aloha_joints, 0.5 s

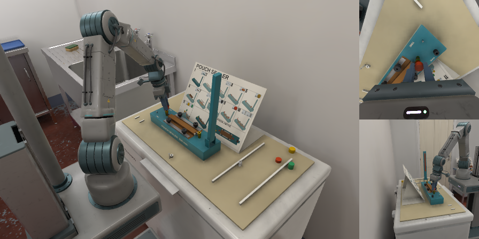R joints -50 31 -17 107 -2 42 82, 478 265 116, 12 -12 -98, 71 71 0, 22. Torso joints 551. Base. Camera -73 -601 764, 48 66 -58, 78 -62 -6
[-0.879, 0.533, -0.302, 1.869, -0.031, 0.731, 1.427, 0.20, 0.551, 0.000, 0.000, 0.000]

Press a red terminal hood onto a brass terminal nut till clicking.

[-0.883, 0.538, -0.301, 1.885, -0.029, 0.712, 1.432, 0.10, 0.551, 0.000, 0.000, 0.000]
